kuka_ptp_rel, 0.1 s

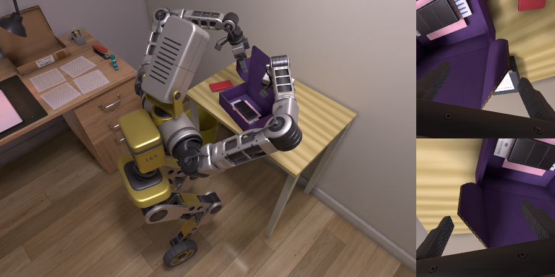R joints 131 30 -110 93 -65 72 30, 492 -85 192, 32 18 -93, -48 88 1, 100. L joints 136 40 -118 94 -61 71 14, 500 161 191, 31 -20 -93, 54 84 -1, 100. Torso joints 244. Base. Camera -158 -681 940, 30 56 -77, 87 -49 -1

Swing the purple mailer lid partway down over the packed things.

R: PTP_REL {A1 -1.54, A2 0.95, A3 1.42, A4 -1.38, A5 1.23, A6 0.64, A7 -7.48}
L: PTP_REL {A1 -0.63, A2 0.34, A3 0.16, A4 -1.69, A5 2.31, A6 0.54, A7 -7.60}
SET_torso({t1 -1.3})
